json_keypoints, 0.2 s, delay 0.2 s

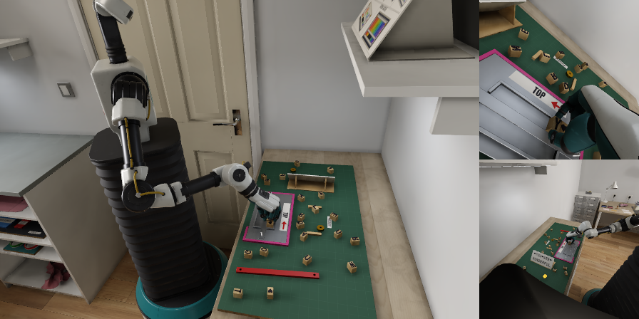R 386 -448 47, 1 0 -100, 88 -48 1, 9, tips 15 31 124, 16 65 125, 7 45 63, -10 43 56, -22 41 51. Base. Camera 118 -1195 789, 20 83 -52, 96 -28 -9
{"arm": {"points": [385.3, -447.8, 167.5, 373.4, -441.4, 47.4, 398.8, -455.2, 47.6], "thumb": [14.6, 30.7, 124.3], "index": [15.8, 64.7, 125.4], "middle": [6.5, 44.7, 62.6], "ring": [-9.8, 43.1, 55.6], "little": [-21.9, 41.4, 51.1]}, "base": [0.0, 0.0, 0.000]}

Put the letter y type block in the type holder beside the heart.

{"arm": {"points": [386.9, -451.1, 164.1, 378.9, -446.8, 44.0, 396.5, -456.4, 44.2], "thumb": [15.5, 42.5, 121.3], "index": [17.1, 53.7, 122.6], "middle": [6.5, 44.9, 63.3], "ring": [-9.9, 43.3, 55.4], "little": [-21.6, 41.4, 51.1]}, "base": [-0.1, -0.1, 0.000]}
